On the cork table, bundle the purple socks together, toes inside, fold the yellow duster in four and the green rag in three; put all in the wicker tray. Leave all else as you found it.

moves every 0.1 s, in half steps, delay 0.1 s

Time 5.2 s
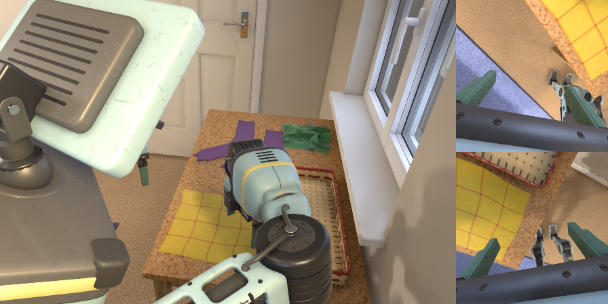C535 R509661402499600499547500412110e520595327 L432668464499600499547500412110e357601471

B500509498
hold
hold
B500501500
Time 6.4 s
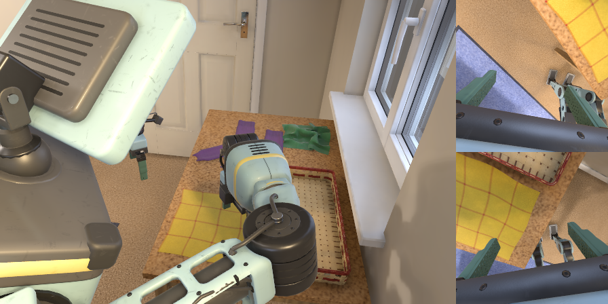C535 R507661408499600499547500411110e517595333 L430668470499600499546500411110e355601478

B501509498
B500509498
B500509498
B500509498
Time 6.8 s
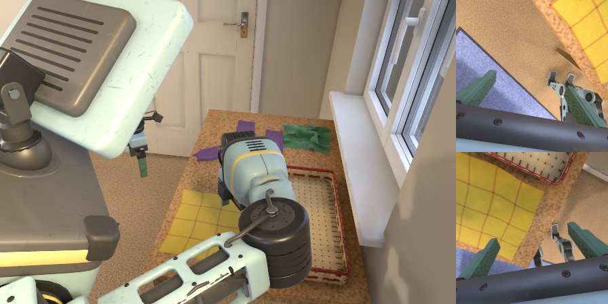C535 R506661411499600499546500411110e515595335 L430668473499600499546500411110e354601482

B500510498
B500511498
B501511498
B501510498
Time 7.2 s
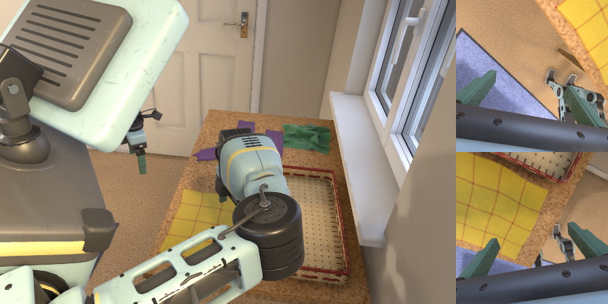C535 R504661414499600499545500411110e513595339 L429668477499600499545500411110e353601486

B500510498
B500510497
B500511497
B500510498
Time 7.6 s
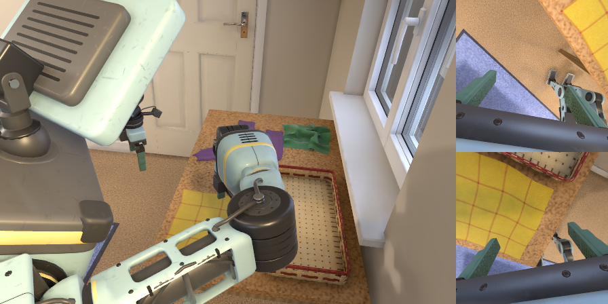C535 R503661417499600499545500411110e511595342 L428668481499600499545500410110e352601491

B501510498
B501509498
B500509498
B500508498
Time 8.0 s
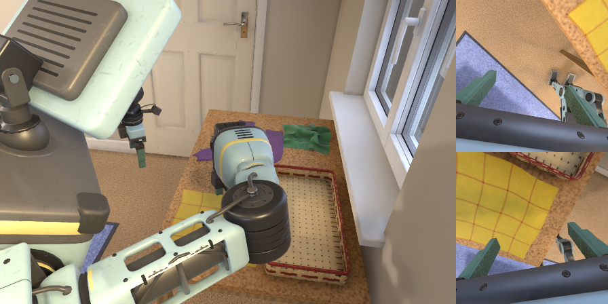C535 R502661420499600499544500410110e510595345 L427668485499600499544500410110e351601495

B500508498
B500507499
B500507499
B500506499
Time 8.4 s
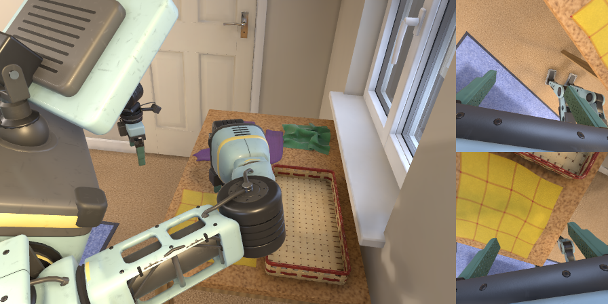C535 R500661423499600499544500410110e508595348 L426668488499600499543500410110e351601498

B500505499
B500504499
B501503499
hold
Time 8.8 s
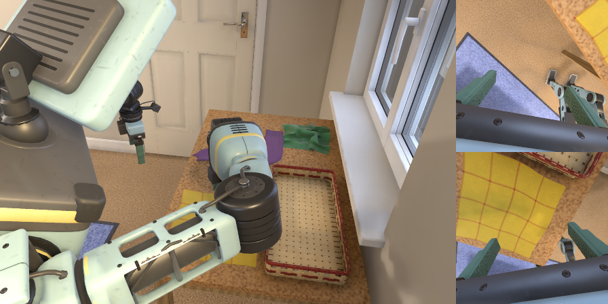C535 R499661425499600499543500410110e507595350 L425668490499600499543500410110e350601501

B500501500
hold
hold
hold
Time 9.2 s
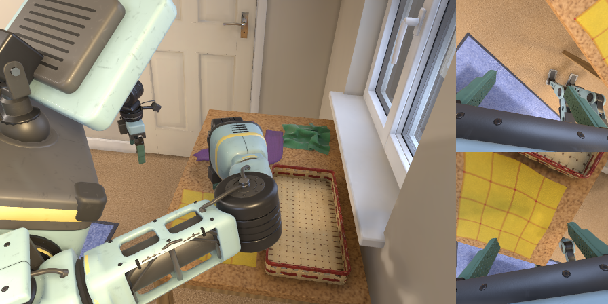C535 R499661425499600499543500410110e507595350 L425668490499600499543500410110e350601501

hold
hold
hold
hold
hold
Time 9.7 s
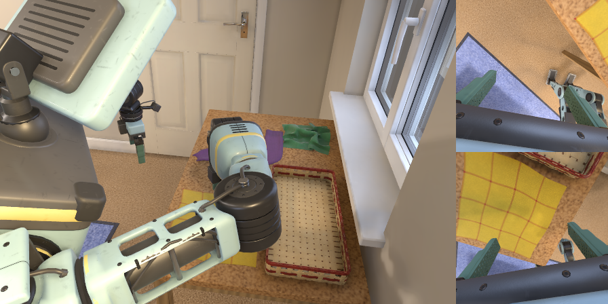C535 R499661425499600499543500410110e507595350 L425668490499600499543500410110e350601501

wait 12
B499503497
B497508493
B494514489
B493519485
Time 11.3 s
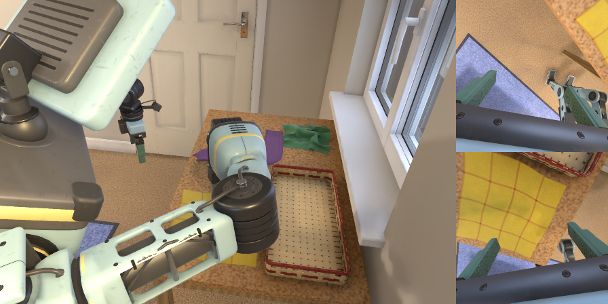C535 R499661425499600500542500409110e506595350 L426668491499600499542500409110e350601503

B491523481
B490527478
B489530475
B488533473
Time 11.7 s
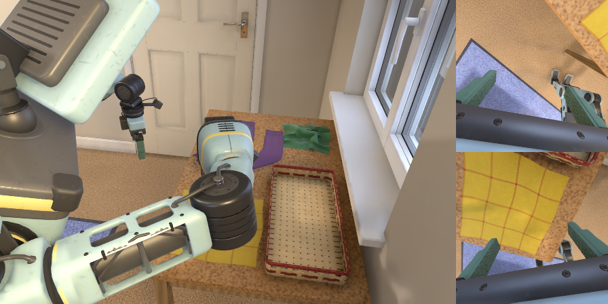C535 R494661427499600500536500407110e497595351 L425668497499600499536500407110e351601512

B487534471
B487536470
B487537470
B487536470
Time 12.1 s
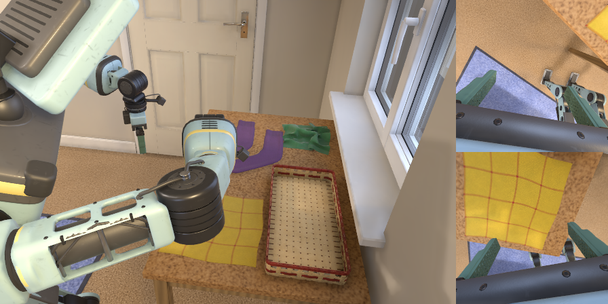C535 R488661429499600500528500404110e485595353 L426668506499600500528500404110e353601527

B487535471
B487534472
B488531474
B490528476
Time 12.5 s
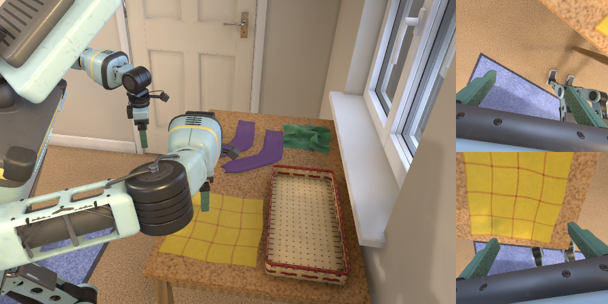C535 R482661432499600500519500402110e472595357 L427668514499600499519500402110e356601542

B491525479
B492521483
B494516487
B496511491
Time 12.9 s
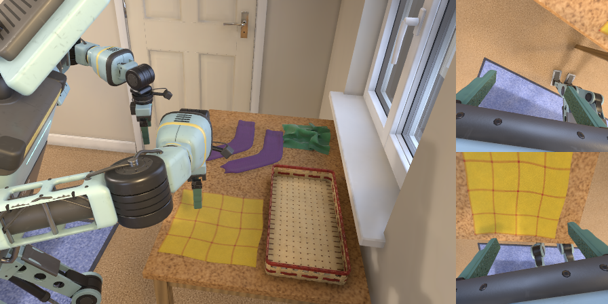C535 R479661435499600500513500401110e463595361 L428668520499600499513500401110e360601552

B498505495
hold
B500502499
B501504499
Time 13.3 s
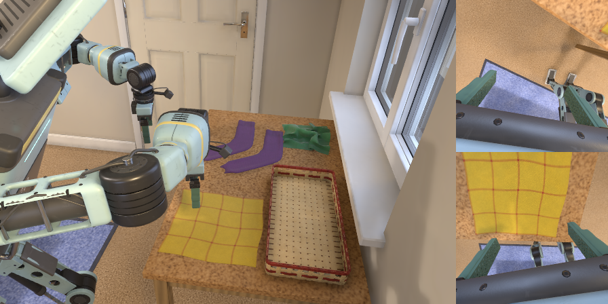C535 R478661435499600500512500401110e461595361 L429668521499600500512500401110e361601555

B502506499
B503509498
B503511497
B503513497
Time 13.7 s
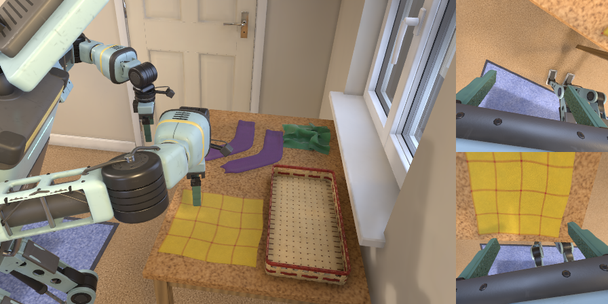C535 R479661438499600500511500401110e461595364 L430668523499600500511500401110e362601558

B504515497
B505516496
B506518496
B507520495
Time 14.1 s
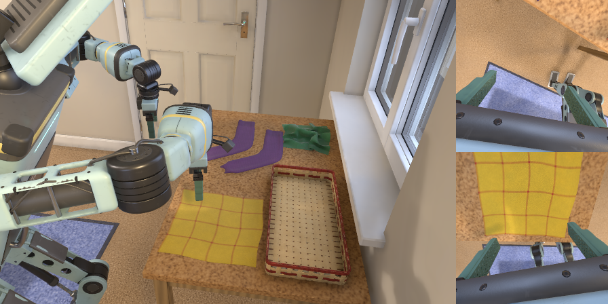C535 R480661443499600500510500401110e462595369 L432668530499600500510500401110e365601564

B507522495
B507524494
B508526494
B509527494
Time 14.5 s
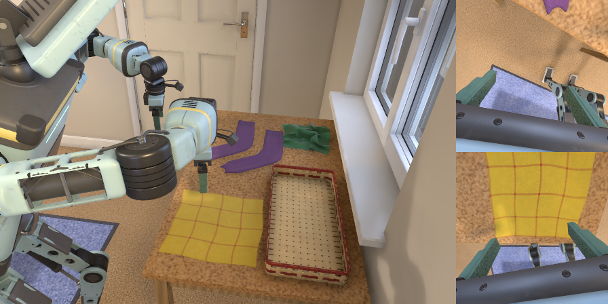C535 R483661451499600500509500400110e463595377 L437668539499600500508500400110e369601574

B509529493
B509530493
B510531492
B511533492
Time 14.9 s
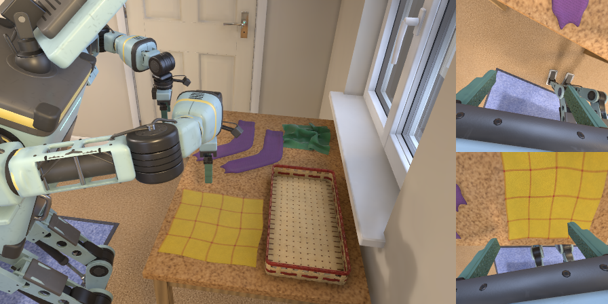C535 R486661462499600500507500400110e465595388 L442668550499600500506500400110e375601587

B511534492
B511535492
B511536492
B511537491
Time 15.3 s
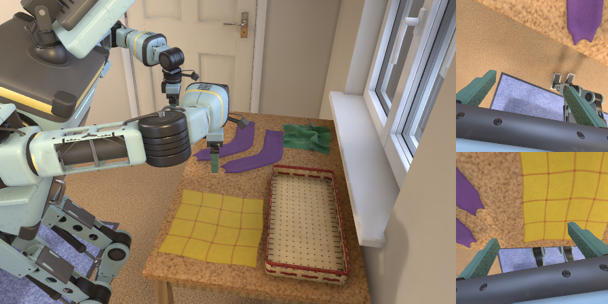C535 R491661475499600500504500400110e467595401 L449668564499600500504500400110e383601602

B512538491
B512538491
B513538491
B513539491
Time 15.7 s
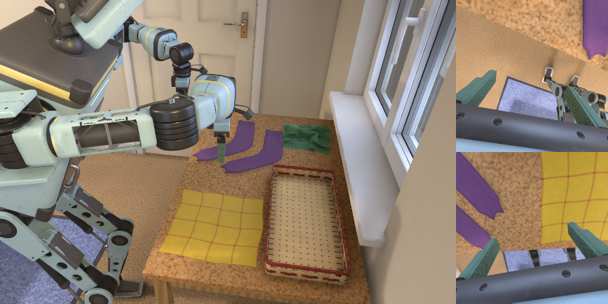C535 R496661488499600500501500400110e471595415 L456668579499600500501500400110e391601618

B512540491
B512540490
B513539490
B513539491
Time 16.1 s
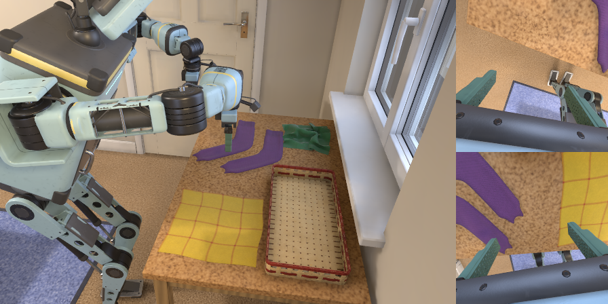C535 R502661502499600500498500400110e474595430 L465668594499600500498500400110e401601635

B512539491
B512539491
B512539491
B512538491
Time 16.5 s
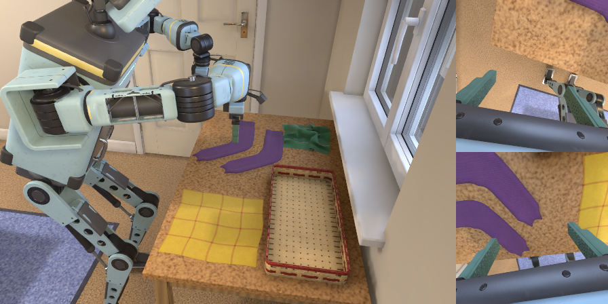C535 R508661516499600500495500400110e479595444 L474668609499600500495500400110e411601652

B512538491
B512537491
B512536491
B511535492
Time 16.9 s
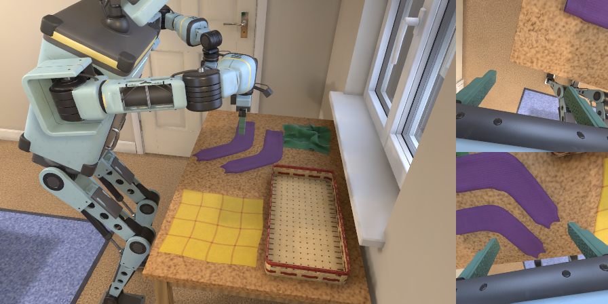C535 R515661529499600500493500400110e483595458 L483668622499600500492500400110e421601667

B511534492
B510532492
B510531492
B509530493
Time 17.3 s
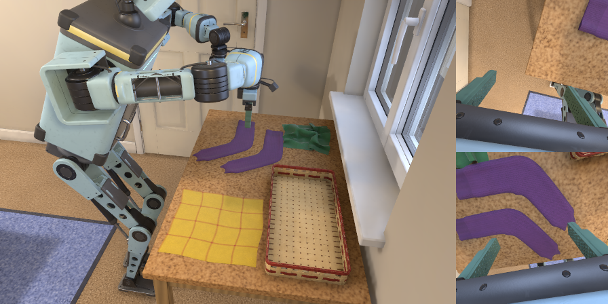C535 R521661540499600500490500400110e487595471 L491668634499600500490500401110e431601681

B509529493
B509528494
B508525494
B507523494
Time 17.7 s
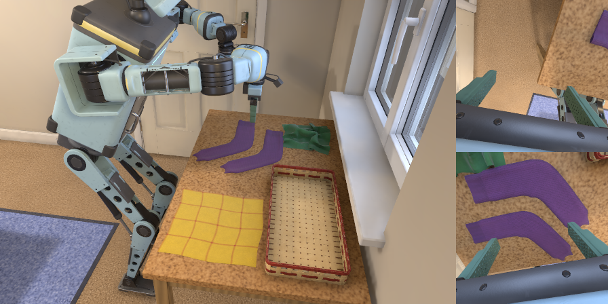C535 R526661550499600500488500401110e491595481 L498668645499600500488500401110e440601693

B507522495
B506520496
B506519496
B505517496
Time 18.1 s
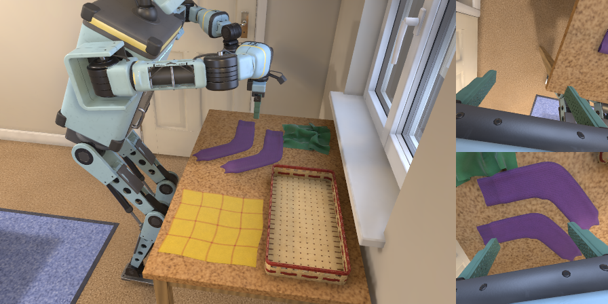C535 R530661557499600500487500401110e494595489 L504668652499600500486500401110e446601701

B504514496
B504512497
B503510498
B503508498
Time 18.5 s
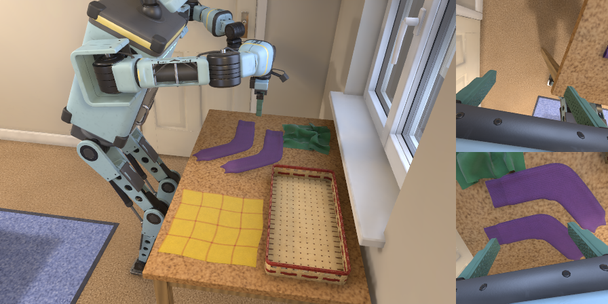C535 R532661561499600500486500401110e496595494 L507668657499600500485500401110e451601707

B502506498
B501504499
hold
hold
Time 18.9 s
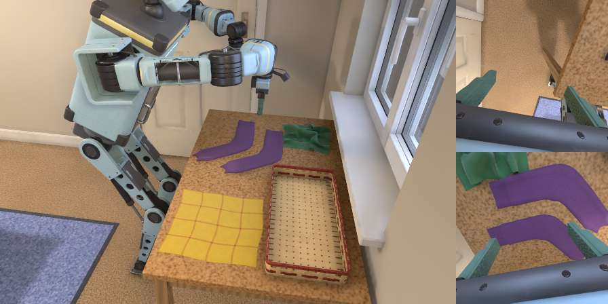C535 R534661563499600500485500401110e497595497 L509668659499600500485500401110e453601710

hold
hold
hold
R488518482500510500500 L516510472
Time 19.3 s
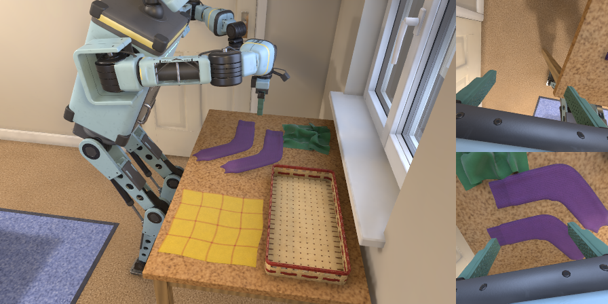C535 R534661563499600500485500401110e497595497 L509668658499600500485500401110e452601710

R476536464500522500500 L534520441e556620476
R474546454500528500500 L543526425e574614458
R469546450500532500500 L552524413e587602439
R463546445500534500500 L553528405
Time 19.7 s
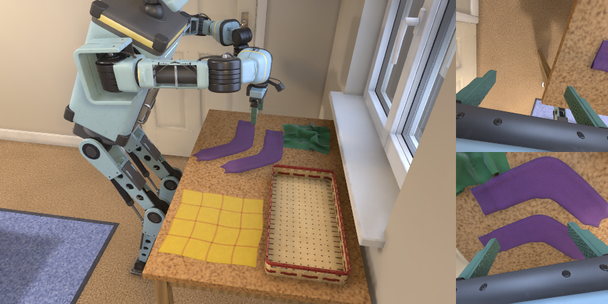C535 R529669555500600500469500405110e497597489 L516672646499600500485500401110e463620705

R460540442502536501500 L556526400
R460532440500536500493 L558524401499502497493e583546418
R462528440500536500500 L558522401e578522420
R462524440500536500483 L558520401500500500479e576508419
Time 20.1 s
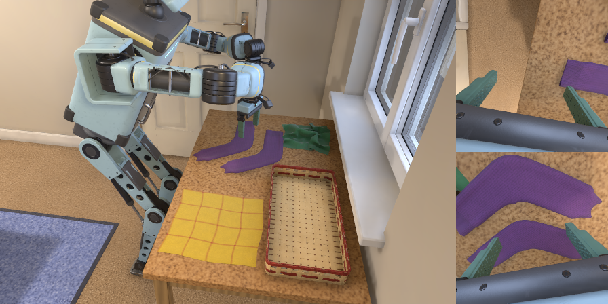C535 R520677542500600500444500417103e493599476 L529678624499600500484500401103e482637687

R462522440500536500500 L556518400500500500500e568508412
R462520440500538500474 L557516402499502497475e557512407
R460516440500538500500 L558516401e552512403
R460514440501536503464 L558516401498500499465e548506399
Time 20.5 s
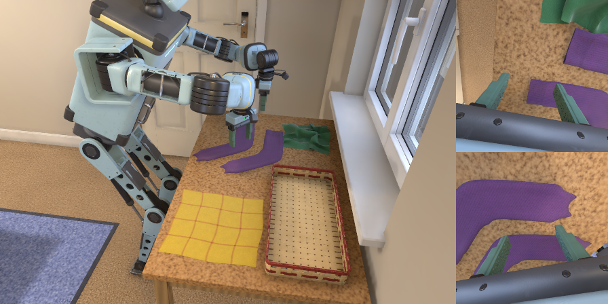C535 R512682529500600500423500437066e487600463 L542682602500600500483500401065e497639667

R460508440499536502500 L556514398e541498394
R467504449500532500500 L551508411499502497500
R481502472500518500500 L527506453
L507504488
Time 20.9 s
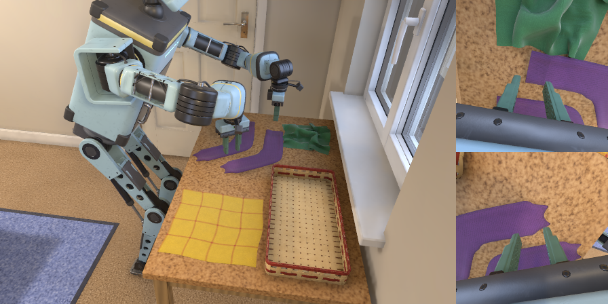C535 R504683517500600500409500458037e479601451 L553684582500600501482500402037e507639645

R499500502
L501500503
R501512498 L500510500
R501542498 L499542502499498502500
